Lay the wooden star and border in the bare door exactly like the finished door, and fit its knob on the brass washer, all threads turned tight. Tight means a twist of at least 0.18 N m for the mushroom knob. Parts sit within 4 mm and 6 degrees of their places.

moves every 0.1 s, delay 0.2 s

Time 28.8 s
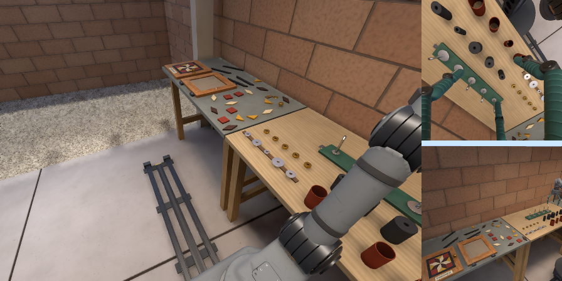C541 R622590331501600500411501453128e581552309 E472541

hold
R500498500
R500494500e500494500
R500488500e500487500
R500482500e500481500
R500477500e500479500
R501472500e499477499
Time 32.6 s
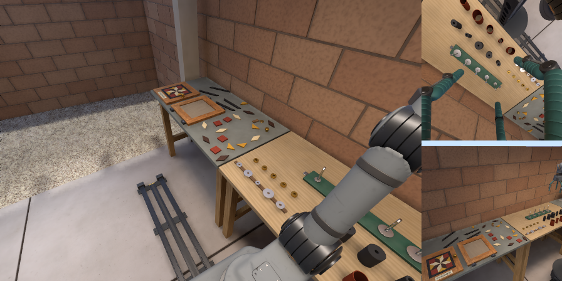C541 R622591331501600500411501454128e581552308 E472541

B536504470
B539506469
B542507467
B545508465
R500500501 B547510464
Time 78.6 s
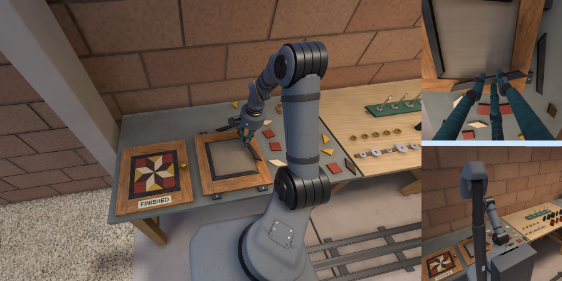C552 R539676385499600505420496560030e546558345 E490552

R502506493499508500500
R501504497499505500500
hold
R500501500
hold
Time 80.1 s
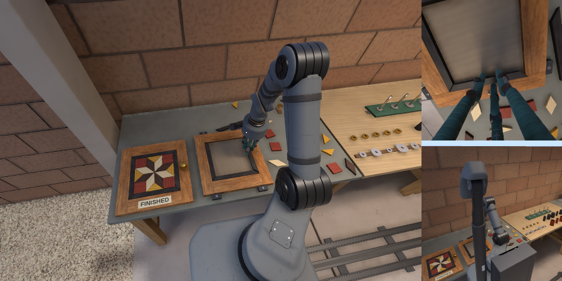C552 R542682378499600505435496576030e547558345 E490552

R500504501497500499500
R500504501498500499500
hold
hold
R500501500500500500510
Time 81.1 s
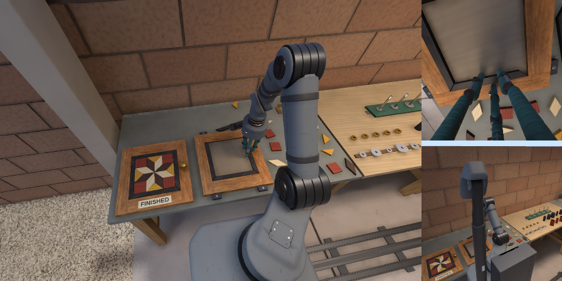C552 R542684378500600501435499576036e547560348 E490552

R500489501
R497486510500502500500
R494487522500504500500
R490493536499506500500
R487498546499508500500
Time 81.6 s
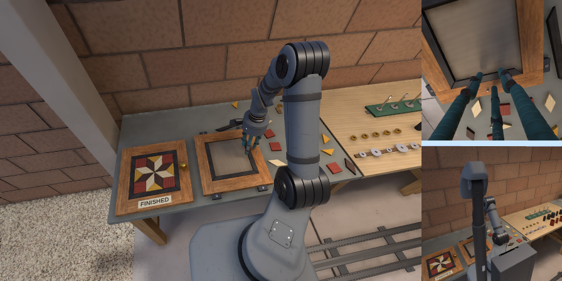C552 R541679381499600502437498577045e547558346 E490552

R484501555500509500500
R483501558501510499500
R485501555501509499500
R487501548501508500500
R490503537502507500500
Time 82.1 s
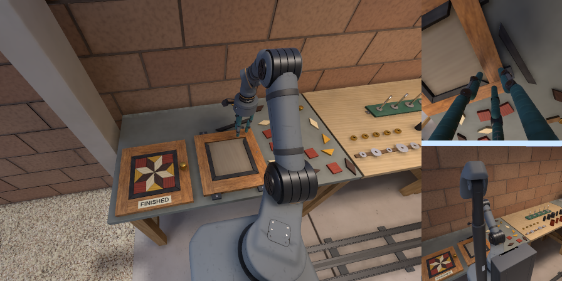C552 R534678407500600500450500586045e541568359 E490552

R493505528502505500500
R496506518501503500500
R498507509501502500500
R499505503
R500501501
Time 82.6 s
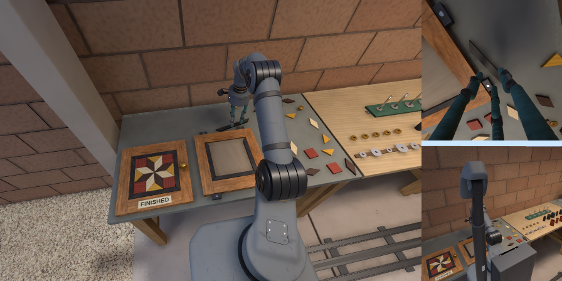C552 R530680423500600500458500591045e536582369 E490552

hold
hold
hold
R500507500501500500495
R501514499
R501514499
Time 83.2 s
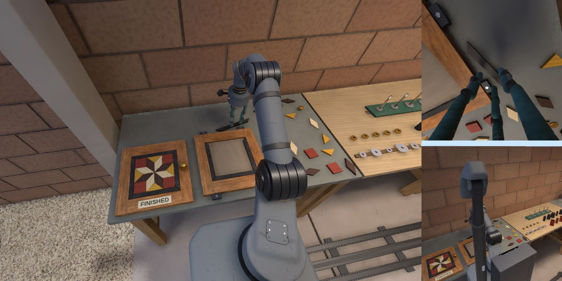C552 R530681423500600501459499591045e535583370 E490552

R500511500
R499507500
R499504500
hold
hold
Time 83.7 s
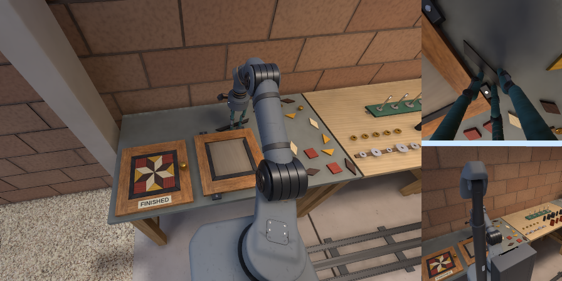C552 R530687423500600502459498591040e535585371 E490552

R500500500500500500486
hold
hold
hold
hold
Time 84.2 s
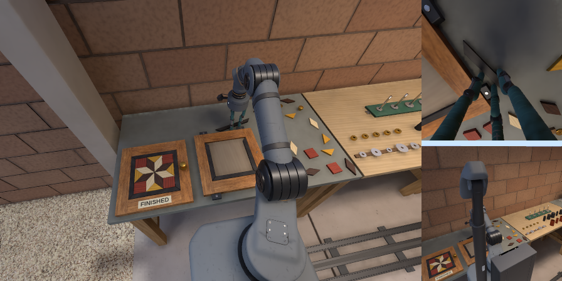C552 R530687423500600502459498591034e535585371 E490552

hold
R500500500500500500493
R500500500500500500504
hold
hold
hold
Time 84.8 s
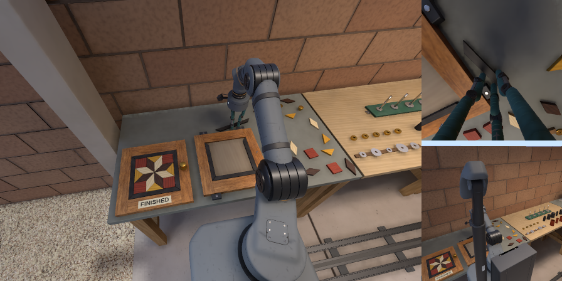C552 R530687423500600502459498591030e535585371 E490552

hold
R500495500
R500490499
R499483496500501500500
R497479492500502499500
R493480481500504499500
R488485469499507499500e497473479
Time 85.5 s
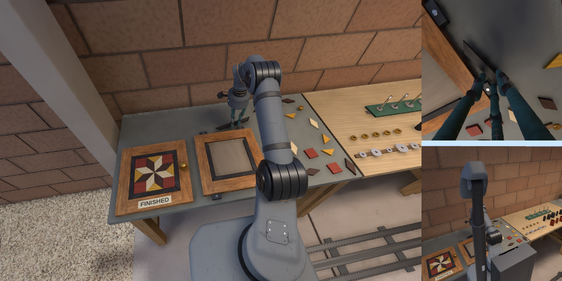C552 R530682422500600502460498592030e535582369 E490552

R485491460499509499500
R485495456499509499500
R485499459500508499500
R487501465500507498500
R490504472499506499500
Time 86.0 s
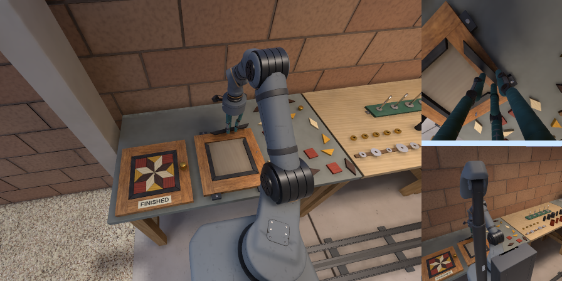C552 R523676404502600503473498596030e533568358 E490552

R493506480499505499500
R496506488
R498506495499501500500
hold
R500501500
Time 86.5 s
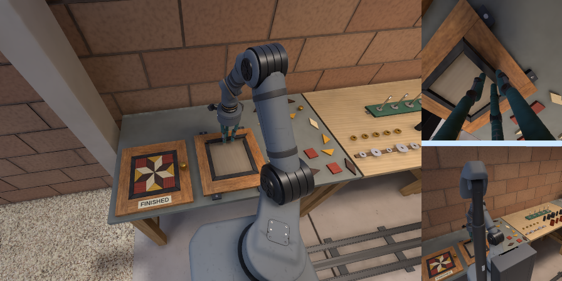C552 R518679392504600503481498598030e529563352 E490552

hold
hold
hold
R500502500500501500500
R499504500
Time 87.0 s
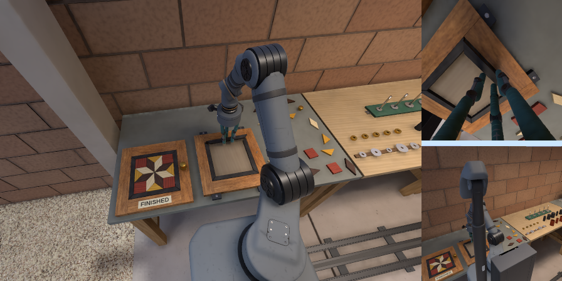C552 R518680392503600502481499598030e528563353 E490552

R499506500
R499506500
R496505501
R494503501
R495502501500500501500
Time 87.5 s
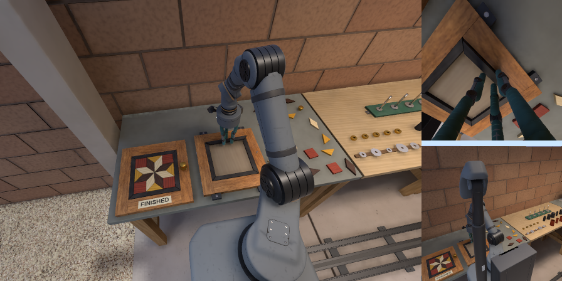C552 R518682392503600502482499598030e528565354 E490552

R498502501500500503500
R501503500499500503500
R501502500500500502500
R500502500500500501500
hold
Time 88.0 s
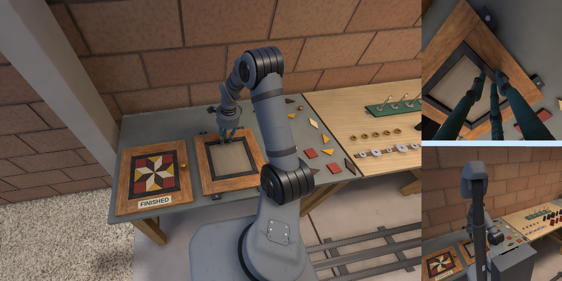C552 R516684392500600501482499598030e528566355 E490552

hold
R500500500500500500510
R500500500500500500508
hold
hold
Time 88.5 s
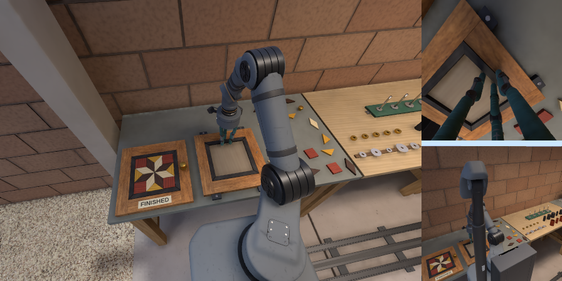C552 R516684392500600501482499598033e528566355 E490552

hold
R500496500
R500491500
R500485500
R500480500
R500477500
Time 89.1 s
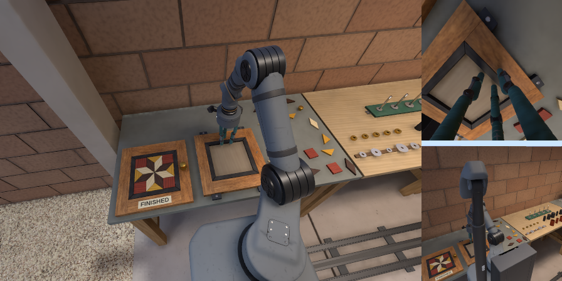C552 R516682392500600501482498598038e529565354 E490552

R500477500
R500481501
R500487501
R500494500
hold
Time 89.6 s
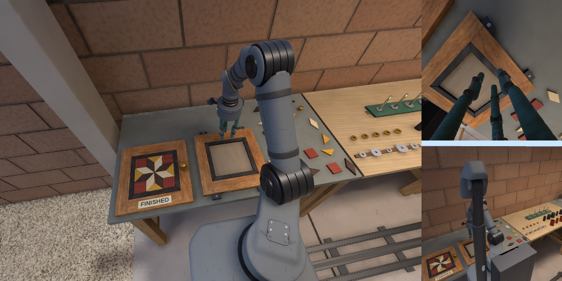C552 R516671392500600502482498598038e530559349 E490552

hold
hold
B500497500
B500489500
B500478500
B500466500
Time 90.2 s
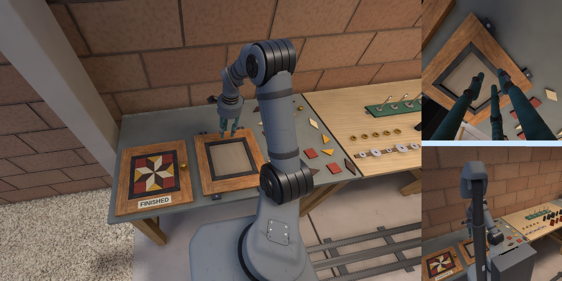C552 R517669392500600501482499598038e531559348 E490552

B500455500
B501446501
B501440501
B500437501
B500434500
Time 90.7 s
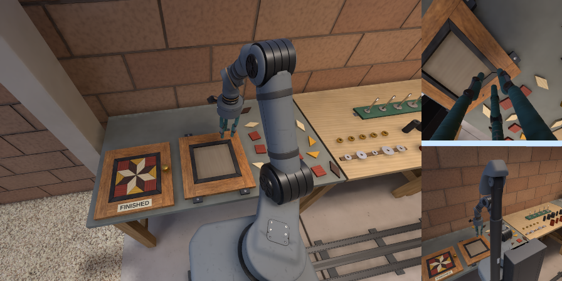C552 R517669392500600501482499598038e527559348 E490552

R500499500 B501435500
B501437500
B500442501
B500448501
B500457500
